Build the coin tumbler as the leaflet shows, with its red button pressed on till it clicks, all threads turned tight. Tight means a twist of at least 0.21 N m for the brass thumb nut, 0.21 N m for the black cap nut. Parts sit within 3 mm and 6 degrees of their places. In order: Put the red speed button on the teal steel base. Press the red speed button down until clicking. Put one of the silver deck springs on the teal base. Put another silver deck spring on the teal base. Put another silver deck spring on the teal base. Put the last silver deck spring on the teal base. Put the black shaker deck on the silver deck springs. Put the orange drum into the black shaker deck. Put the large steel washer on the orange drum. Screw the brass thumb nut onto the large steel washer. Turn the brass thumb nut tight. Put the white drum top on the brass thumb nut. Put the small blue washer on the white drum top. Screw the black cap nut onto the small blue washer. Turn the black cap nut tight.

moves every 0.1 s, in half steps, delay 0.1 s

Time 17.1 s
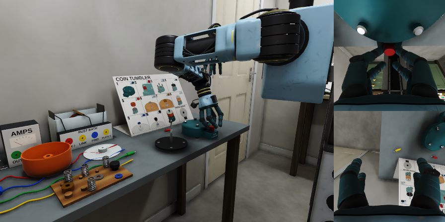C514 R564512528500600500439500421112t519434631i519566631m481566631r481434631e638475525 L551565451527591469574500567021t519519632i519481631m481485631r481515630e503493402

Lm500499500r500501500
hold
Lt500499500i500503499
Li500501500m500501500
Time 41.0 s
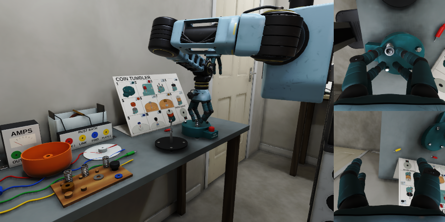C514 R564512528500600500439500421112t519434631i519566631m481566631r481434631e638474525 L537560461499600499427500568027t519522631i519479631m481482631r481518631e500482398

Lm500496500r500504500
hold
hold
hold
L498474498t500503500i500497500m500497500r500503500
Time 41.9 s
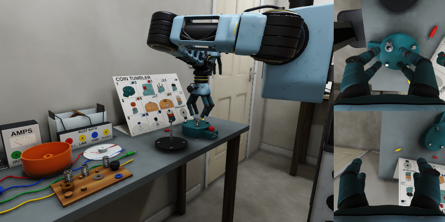C514 R564512529500600500439500421112t519434631i519566631m481566631r481434631e638474525 L534549459498600499425499566037t519527631i519474631m481474631r481526631e499477394

L415434431500464500500
L397462419500456498500
L388482413500452498500
L387496411500452500500
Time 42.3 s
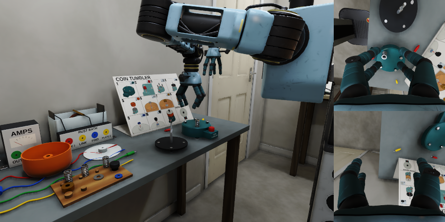C514 R563512528500600500439500421112t519434631i519566631m481566631r481434631e638474525 L519540448499600500412499548037t519527631i519473631m481474631r481527631e493473377

L385500410498450500500e487502384
L385500408498450500500
L385500408498450500500
L385500408500450500500
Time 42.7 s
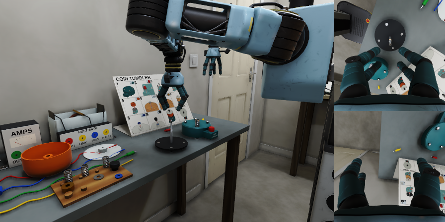C514 R563512528500600500439500421112t519434631i519566631m481566631r481434631e638474525 L501540433500600500402500522037t519527631i519473631m481474631r481527631e492474358

L385502408500450502500
L385500410500450502500
L385500410500450502500
L385500410500450500500
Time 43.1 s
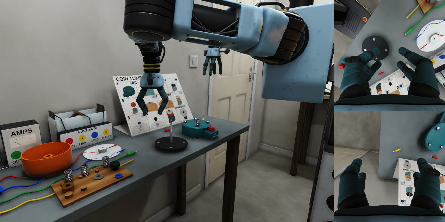C514 R563512528500600500439500421112t519434631i519566631m481566631r481434631e638474525 L483540419500600500400500494037t519527631i519473631m481474631r481527631e494477343

L385502408500450500500e518506447
L385508408498450500500e516506458
L387518411498450502500
L396542417498454502500
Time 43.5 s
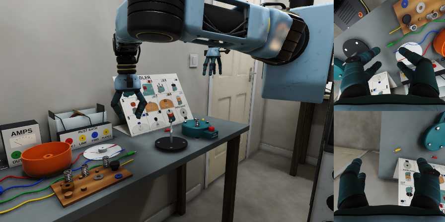C514 R563512528500600500439500421112t519434631i519566631m481566631r481434631e638474525 L464541404501600500406501467037t519527631i519473631m481474631r481527631e497479336

L408568428500460502500
L429596443500468502500
L450610460500478502500
L473604475
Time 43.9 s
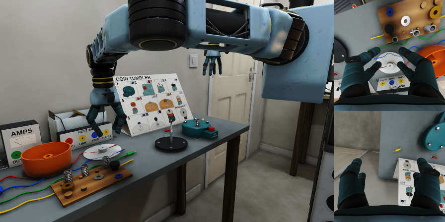C514 R563512528500600500439500421112t519434631i519566631m481566631r481434631e638474525 L451554395501600500414501449037t519527631i519473631m481474631r481527631e497483335

L489586487499494504500
L497554493
hold
hold
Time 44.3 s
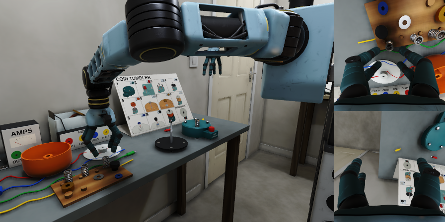C514 R563512528500600500439500421112t519434631i519566631m481566631r481434631e638474525 L450565393500600500415500447037t519527631i519473631m481474631r481527631e496486337

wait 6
L502498500
hold
hold
L503514503t500488500i500512500m500511500r500488500
L503526503t500496499i500506499m500505499r500495499
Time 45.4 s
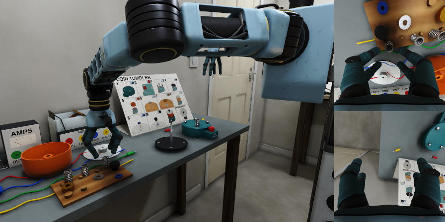C514 R563512528500600500439500421112t519434631i519566631m481566631r481434631e638474525 L450566393500600500415500447037t519527631i519473631m481474631r481526631e496486337

L502532502t500496500i500505500m500504500r500496500
L502528500t500495500i500505500m500505500r500495500
Lt500495500i500505500m500504500r500496500
Lt500495500m500504500r500495500
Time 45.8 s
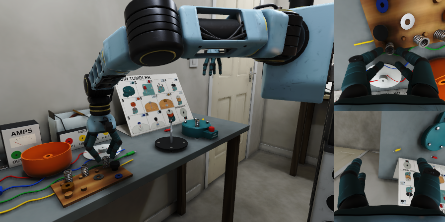C514 R563512528500600500439500421112t519434631i519566631m481566631r481434631e638474525 L450571394500600500415500447021t519519631i519481631m481481631r481519631e496488339

Lt500496499i500506498m500505499r500495499
Lt500492497i500513495m500512496r500488496
Lt500488495i500519492m500518493r500483493
Li500517493m500514494r500486494
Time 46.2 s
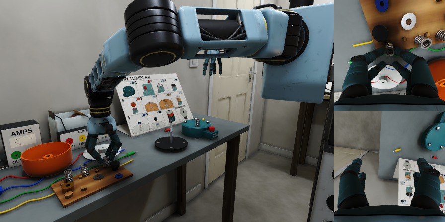C514 R563512528500600500439500421112t519434631i519566631m481566631r481434631e638474525 L450571394500600500415500447014t519515631i519485631m481489629r481511629e496488339

Lt500490496i500516494m500507497r500493497
Lt500492497i500513495m500502499r500497499
L502486500t500494498i500511496m500500501r500499500
L502462500i500510497m500499501r500500501
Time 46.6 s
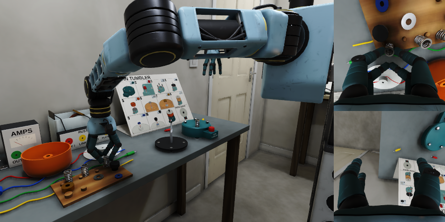C514 R563512528500600500439500421112t519434631i519566631m481566631r481434631e638474525 L450571394500600500415500447014t519515630i519485631m481494628r481506628e496488338

L505428503t500495499i500509497r500501501
L511396507500502500500m500499500r500501500e507466485
L523378516500504498500t500496499i500507497m500498500r500503500
L539372527500508498500t500497499i500506498m500496501r500504501
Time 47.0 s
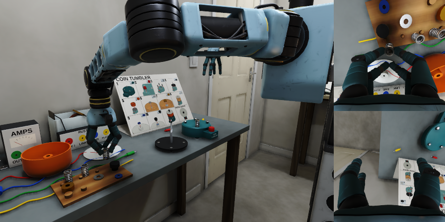C514 R563512528500600500439500421112t519434631i519566631m481566631r481434631e638474525 L450560394499600500415500448015t519515631i519485631m481492629r481508629e497483335

L558382544500512498500t500498499i500505498m500496501r500504501
L575396558498516500500i500504499m500496501r500503501
L590420572498518500500t500496499i500506498m500499500r500500501
L602442583498520500500t500493498i500510497m500504499r500496499
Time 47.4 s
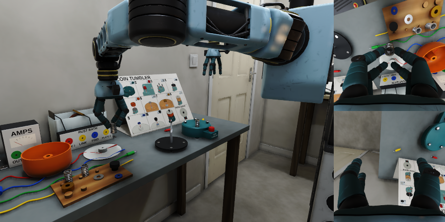C514 R563512528500600500439500421112t519434631i519566631m481566631r481434631e638474525 L459541402499600500412500453015t519516631i519484631m481488629r481512629e497479336

L609466588500522498500t500491497i500514495m500508497r500492497e485476546
L613482591500522498500i500513495e483478556
L615492592500522498500t500494498i500511496m500502499r500498499e483478566
L616498592500522498500t500495499i500508498m500498501r500502501e483482574
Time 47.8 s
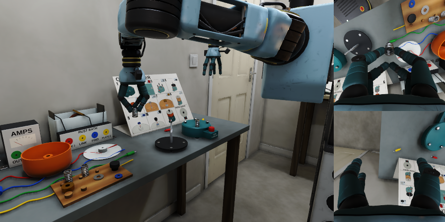C514 R563512528500600500439500421112t519434631i519566631m481566631r481434631e638474525 L476535416499600500407499464014t519515631i519485631m481493628r481507628e495475343

L616500592500524498500t500497499i500506498m500496501r500504501e485484585
L618500593500524498500i500505499m500496502r500505502e489482594
L618500593500524498500t500498500i500504499m500496502
L618500593500522498500m500496502r500504502
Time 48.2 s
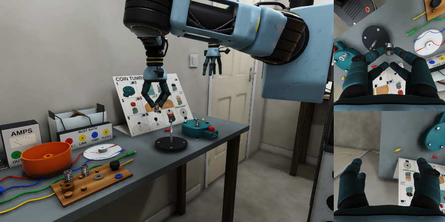C514 R563512528500600500439500421112t519434631i519566631m481566631r481434631e638474525 L494535432499600499403499476015t519516631i519484631m481490629r481510629e492472358

L616500592502522498500m500497501r500503501
L616500592502522498500t500498499i500503499
L617500590502524498500m500498500
L616500592500524498500r500501500
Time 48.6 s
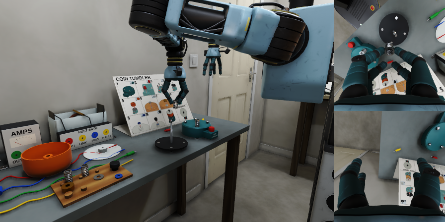C514 R563512528500600500439500421112t519434631i519566631m481566631r481434631e638474525 L512535447499600500401499489016t519516632i519484632m481487630r481513631e494470376

L618500593500524498500r500501500e542494622
L618500593502522498500i500504499m500501500r500500499
L617508590502522498500t500496499i500506498m500503499r500497499
L613522587502522498500t500495498i500508497m500505498r500495498
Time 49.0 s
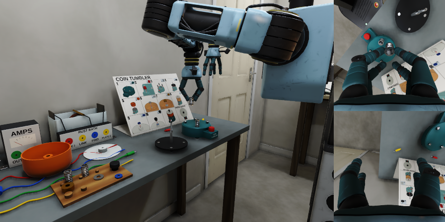C514 R564512528500600500439500421112t519434631i519566631m481566631r481434631e638474525 L530535463500600499400500502016t519516631i519484632m481486630r481514630e501469396

L600548576502520498500i500509497
L580578561502516498500i500508497m500503499r500497499
L554592541502512498500t500496499m500501500r500499500
L532590522m500501500
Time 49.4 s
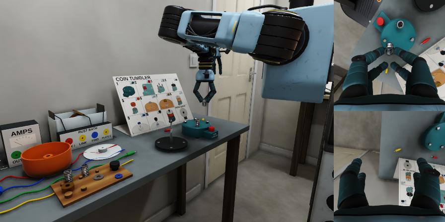C514 R564512529500600500439500421112t519434631i519566631m481566631r481434631e638474525 L545543475500600499401500512015t519515631i519484631m481490629r481510629e510475410

L515568507
L506540499
Lt500496499i500506498m500499501r500501500
Lt500497499i500505499m500497501r500502501
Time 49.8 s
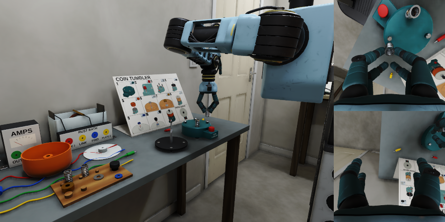C514 R563512528500600500439500421112t519434631i519566631m481566631r481434631e638474525 L548554477500600500401500514015t519516631i519485631m481491629r481510629e511480412

Li500504499r500503501
Lt500498499i500503499m500497501r500503501
Lm500497501r500503501
Lm500498500r500501500
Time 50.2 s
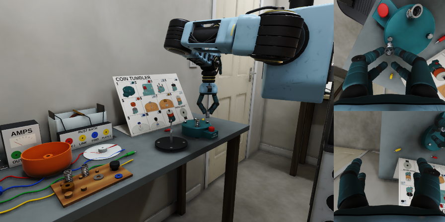C514 R564512528500600500439500421112t519434631i519566631m481566631r481434631e638474525 L548554477500600500401500514016t519516631i519484631m481488630r481513630e511480412

Lt500496499i500507497m500502499r500498499
Lt500494498i500510496m500506498r500494498
Lt500492497i500512495m500508497r500492497
Lt500491497i500512495m500507497
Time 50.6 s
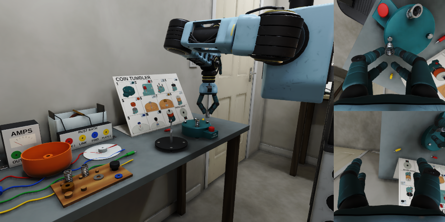C514 R564512528500600500439500421112t519434631i519566631m481566631r481434631e638474525 L548554477500600500401500514014t519516631i519485631m481491629r481509629e511480412

Lt500492498i500511496m500504499
Lt500494498i500510497m500501500r500499500
Li500509497m500499500r500501500
L499500496t500496499i500507498m500497501r500503501
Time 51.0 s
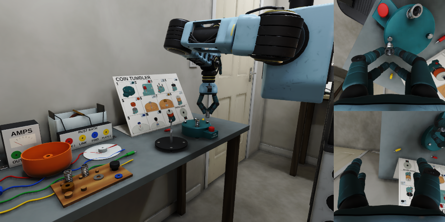C514 R564512528500600500439500421112t519434631i519566631m481566631r481434631e638474525 L548554477500600500401500514014t519515631i519485631m481493628r481507628e511480412

Lt500497499i500506498m500496501r500504501
Li500505499m500496502r500504502
Lt500498499m500496501
Lt500497499i500506498m500498501
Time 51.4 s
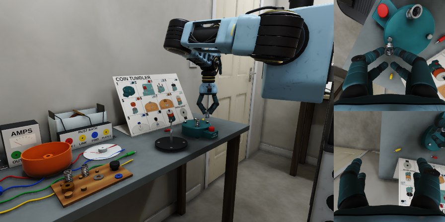C514 R564512528500600500439500421112t519434631i519566631m481566631r481434631e638474525 L548554477500600500401500514015t519516631i519484631m481489629r481511630e511480412

hold
Lt500496499i500507497m500502499r500499499
L500502492
L499506485498500502500
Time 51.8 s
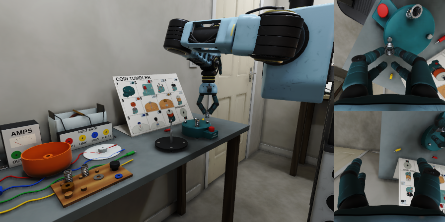C514 R564512528500600500439500421112t519434631i519566631m481566631r481434631e638474525 L548554477500600500401500514015t519516631i519485631m481489629r481511629e511480412

L498510481t500495499i500507498r500499500
L498510481496500501500t500494498i500508497m500502499r500498499
L499510487i500509497m500503499r500497499
L498510491i500508497m500502500r500498499
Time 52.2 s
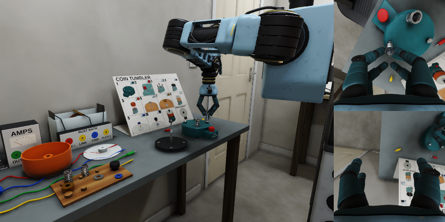C514 R564512528500600500439500421112t519434631i519566631m481566631r481434631e638474525 L547556474500600498401500514015t519516631i519485631m481491628r481509629e511480412

L499508496t500496499i500507498m500500501r500500501
L499508496m500498501r500502501
L500508498t500497499i500506498m500497501r500503501
L500510498i500505499m500497501r500503501
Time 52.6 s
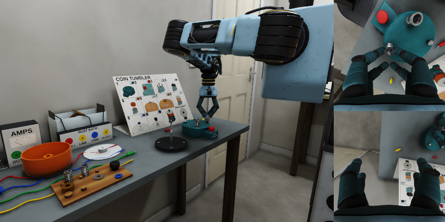C514 R564512528500600500439500421112t519434631i519566631m481566631r481434631e638474525 L547558474500600498401500514015t519516631i519485631m481490629r481510629e511481412

L500514498t500498499i500504499m500497501r500503501
L501518496i500503499m500497501r500503501
L501514496
Lt500497499i500506498m500501500r500499500
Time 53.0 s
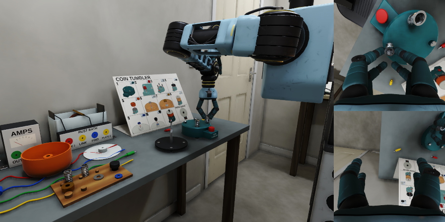C514 R564512528500600500439500421112t519434631i519566631m481566631r481434631e638474525 L547560474500600498401500514016t519516631i519484631m481487630r481513630e511482412

Lt500495499i500509497m500504499r500496499
Lt500494498i500510496m500506498r500494498
Lm500504498
Lt500495498i500507497m500501499r500499499
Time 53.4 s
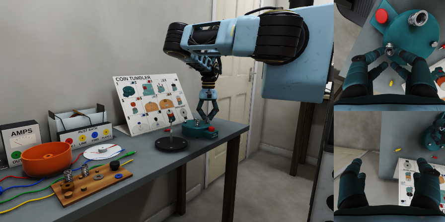C514 R564512528500600500439500421112t519434631i519566631m481566631r481434631e638474525 L547561474500600498401500514014t519516631i519485631m481491629r481509629e511483412

Lt500498499i500504499m500499500r500501500
Lt500501500i500500501m500498501r500502501
Lt500502500i500498500m500496501r500504501
Lt500504500i500496500m500494501r500506501
Lt500508500i500492499m500489501r500511501
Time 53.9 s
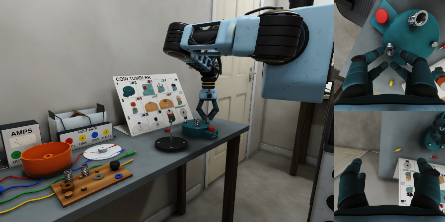C514 R564512528500600500439500421112t519434631i519566631m481566631r481434631e638474525 L547561474500600498401500514019t519518631i519483631m481488629r481511629e511483412

Lt500506500m500490501r500511501
Li500495500m500492501
Li500498500m500495501r500505501
Lm500497501
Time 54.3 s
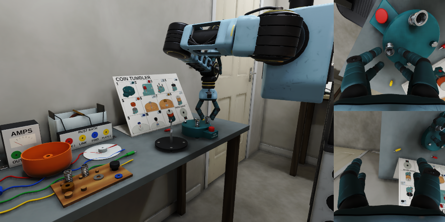C514 R564512528500600500439500421112t519434631i519566631m481566631r481434631e638474525 L547561474500600498401500514031t519524631i519476631m481478631r481522631e511483412

hold
Lr500501500
Lm500499500r500501500
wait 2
L501472496t500503500i500497500m500496500r500503500
L497444493
L482414481m500497500r500503500
L463400465
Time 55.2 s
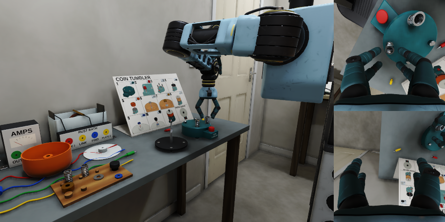C514 R564512529500600500439500421112t519434631i519566631m481566631r481434631e638474525 L547556474500600498401500514036t519526631i519474631m481474631r481525631e510479410

L435412442500498498500
L413438423
L398466409500496500500
L391486403
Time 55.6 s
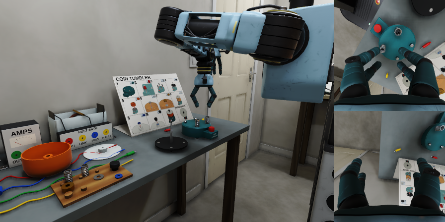C514 R564512528500600500439500421112t519434631i519566631m481566631r481434631e638474525 L537543465500600499401500513037t519527631i519473631m481473631r481526631e500473396

L387496401
L385500400500498500500
L386500398e469502374
L386500398500496500500e479504374
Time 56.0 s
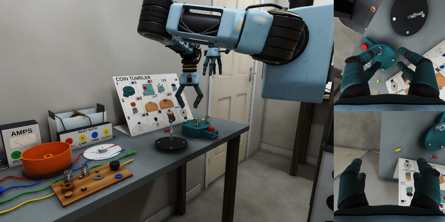C514 R564512528500600500439500421112t519434631i519566631m481566631r481434631e638474525 L519542450500600500401500512037t519527631i519473631m481473631r481526631e493473376

L386500398e490506383
L388502399
L386500398498498502500
L386502398498498502500
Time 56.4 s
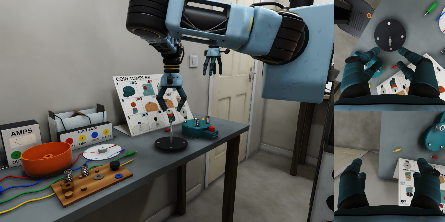C514 R563512528500600500439500421112t519434631i519566631m481566631r481434631e638474525 L500541433501600500401501510037t519527631i519473631m481473631r481526631e492474356

L386502398500496502500
L388502399
L388500399
L388500399498498502500
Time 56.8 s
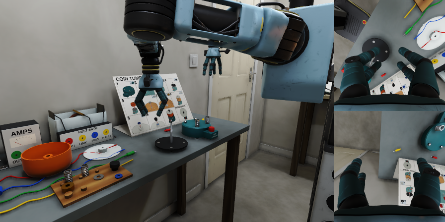C514 R563512528500600500439500421112t519434631i519566631m481566631r481434631e638474525 L482542417500600500400500509037t519527631i519473631m481473631r481526631e495478340

L386502398498496502500e520510447
L386502398e518508459
L386506398e513508470
L387512401500498502500e509512479
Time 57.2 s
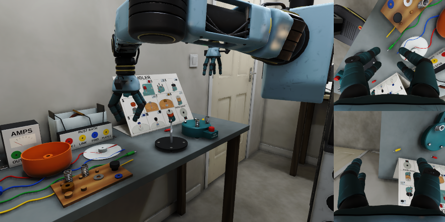C514 R563512528500600500439500421112t519434631i519566631m481566631r481434631e638474525 L464542401501600500400501507037t519527631i519473631m481473631r481526631e499480333

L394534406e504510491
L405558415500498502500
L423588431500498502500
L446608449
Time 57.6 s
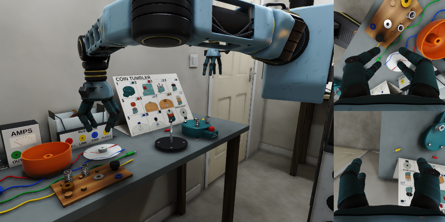C514 R563512528500600500439500421112t519434631i519566631m481566631r481434631e638475525 L447548387501600501400501506037t519527631i519473631m481473631r481526631e499482332

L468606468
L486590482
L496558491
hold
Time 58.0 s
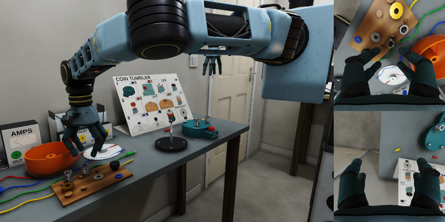C514 R563512528500600500439500421112t519434631i519566631m481566631r481434631e638475525 L441564382501600500400501506037t519527631i519473631m481473631r481526631e497486335

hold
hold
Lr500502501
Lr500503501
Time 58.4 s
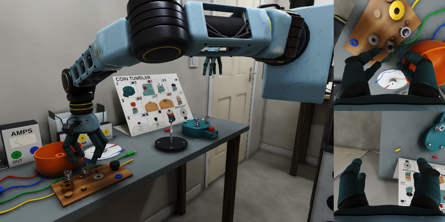C514 R564512528500600500439500421112t519434631i519566631m481566631r481434631e638475525 L441566381500600500400500506037t519527631i519473631m481473631r481525631e497486335

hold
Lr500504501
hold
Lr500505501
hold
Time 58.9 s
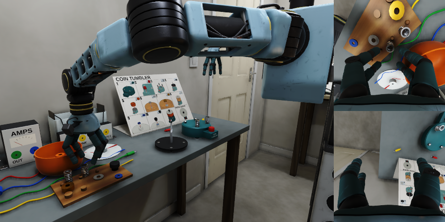C514 R563512528500600500439500421112t519434631i519566631m481566631r481434631e638475525 L441566381500600500400500506037t519527631i519473631m481473631r481526631e497486334

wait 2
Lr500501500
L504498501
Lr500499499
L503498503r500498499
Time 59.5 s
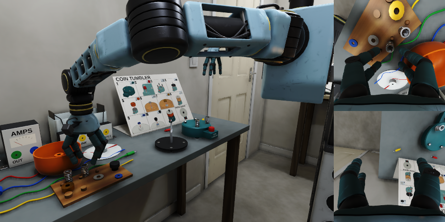C514 R563512528500600500439500421112t519434631i519566631m481566631r481434631e638475525 L441566382500600500400500506037t519527631i519473631m481473631r481529632e497486335

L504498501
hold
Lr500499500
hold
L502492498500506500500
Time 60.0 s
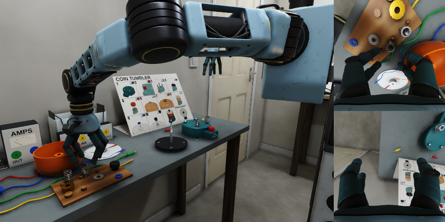C514 R563512528500600500439500421112t519434631i519566631m481566631r481434631e638475525 L442566382500600500400500506037t519527631i519473631m481473631r481527631e497486335

L504484499500518500500
L507478497500538500500
L509480496500560500500
L512486492500578500500
